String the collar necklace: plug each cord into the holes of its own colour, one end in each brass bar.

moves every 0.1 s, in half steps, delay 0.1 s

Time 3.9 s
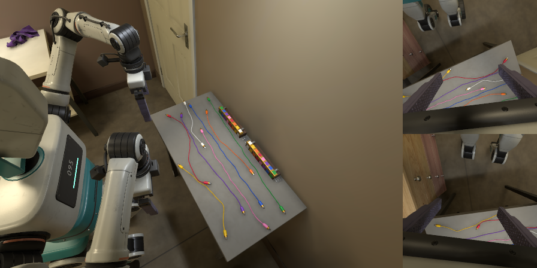C555 R464651310500600500479500598128e462595236 L451637387500600500478500598128e390583429

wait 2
L502502502500502498500
L506504503502506498500
L509506505503510496500
L515508508505514495500
L517512511505516493500
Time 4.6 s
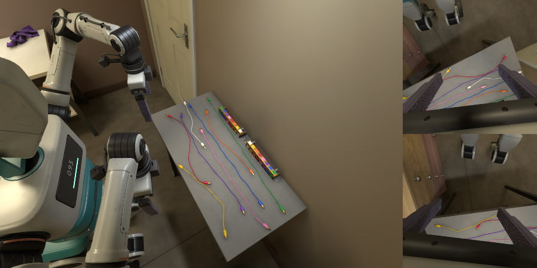C555 R465651310500600500479500598128e462595236 L453638388502600502484499599128e390583429

L520514513507520491500e497502504
L524514516508526489500e495502503
L528514516510530487500e497506504
L532516519512534488500e501508506
L536518519516538486500e501508506
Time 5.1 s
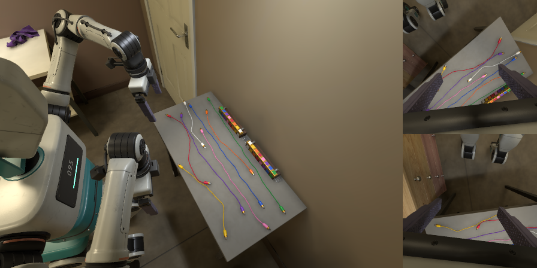C555 R464651310500600500479500598128e462595236 L459642392513599508507491599128e390585430

L538516520518542486500e501508508
L540516518520546485500e501512508
L544514519522550485500e499512510
L546512517524552485500e499512510
L547508513529556484500e499512510
